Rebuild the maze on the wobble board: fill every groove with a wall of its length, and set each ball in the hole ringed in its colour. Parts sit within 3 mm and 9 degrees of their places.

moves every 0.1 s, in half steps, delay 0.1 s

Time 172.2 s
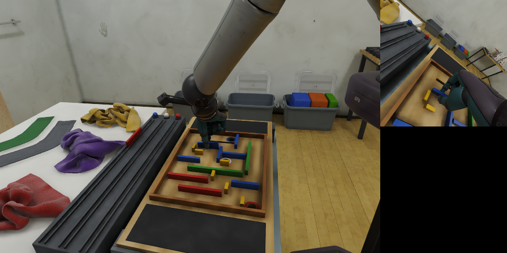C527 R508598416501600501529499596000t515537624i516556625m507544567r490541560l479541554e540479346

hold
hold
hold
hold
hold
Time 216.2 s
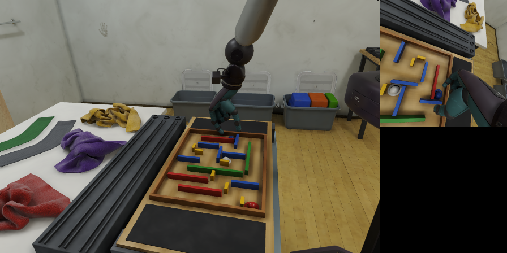C527 R526591427531592476428539557042t515508625i514585626m507544569r490541561l478540556e563454409

R522402471515500520500t500486497m500500505l500500502
R530394460517500523500r500500502
R535398453519500525500i500502499r500500502
R533414454515500520500r500500502l501500501
R530430458512500518500r500500502
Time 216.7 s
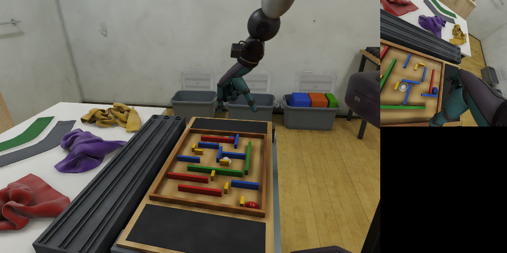C527 R530572421516598487423521561070t515488623i516602625m507544574r490541563l478540558e577439392

R525442465510500514500l501499501
R522448471510500512500r500499501
R518456476510500512500r500499501
R515460480508500511500
R512466484509500509500
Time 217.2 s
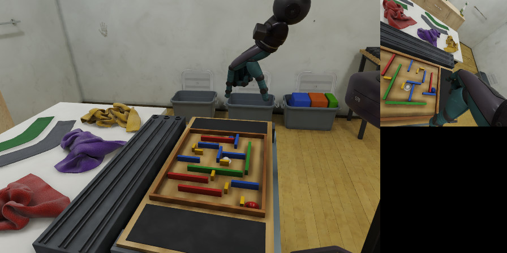C527 R535560414506600495422508562070t515488623i516601625m507544574r490540566l479539559e592432374

R512468488507500509500
R507474491505500507500
R505480495503500507500
hold
hold
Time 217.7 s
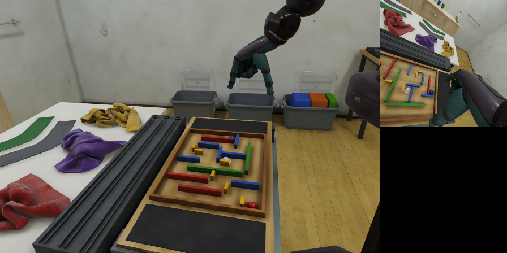C527 R536554412500600499422501562070t515488623i516601625m507544574r490540566l479539559e600431366

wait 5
R502498502
hold
hold
R500500502
hold
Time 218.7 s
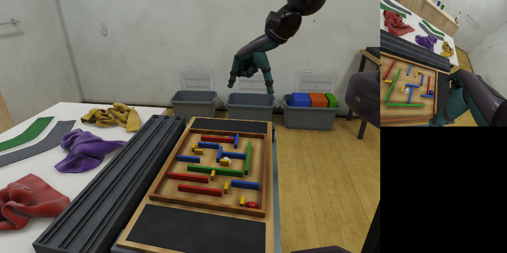C527 R536554412500600500422500562070t515488623i516601625m507544574r490540566l479539559e601431365

hold
hold
hold
hold
hold
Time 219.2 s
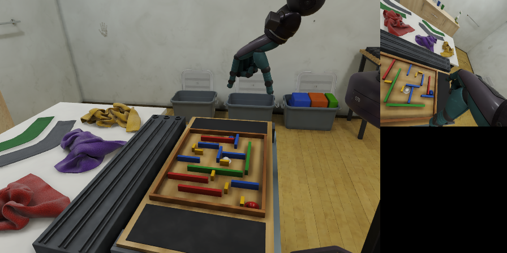C527 R536554412500600500422500562070t515488623i516601625m507544574r490540566l479539559e600431365

hold
hold
hold
hold
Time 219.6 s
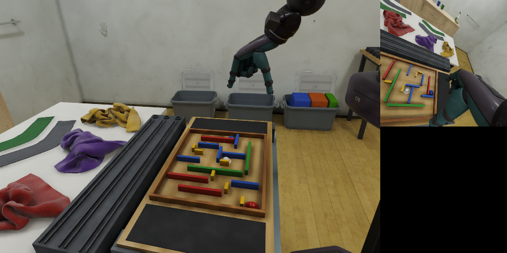C527 R536554412500600500422500562070t515488623i516601625m507544574r490540566l479539559e600431365

hold
hold
hold
hold
hold
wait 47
done
